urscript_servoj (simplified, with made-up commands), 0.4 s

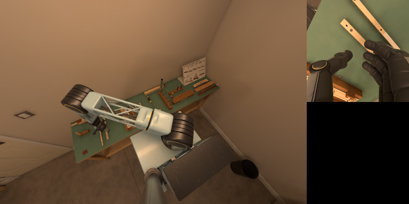R joints -47 77 -1 85 4 17 5, 529 494 100, 0 2 -100, 79 61 1, 25, tips 0 -25 176, 30 23 178, 0 23 179, -30 23 179. Torso joints 892. Base. Camera 0 172 1228, 45 -24 -86, -47 -88 0
servoj([-0.8141, 1.3434, -0.0108, 1.4886, 0.0769, 0.2992, 0.0788])
rq_move(214)
set_thumb([0.000, -0.025, 0.176])
set_index([0.030, 0.023, 0.178])
set_middle([0.000, 0.023, 0.179])
set_ring([-0.030, 0.023, 0.179])
set_torso([0.892])
set_base([0.000, 0.000, 0.0000])

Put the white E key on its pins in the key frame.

servoj([-0.8322, 1.3673, 0.0350, 1.4380, -0.0458, 0.3072, -0.0840])
rq_move(213)
set_ring([-0.030, 0.023, 0.178])
set_base([0.000, 0.000, 0.0003])
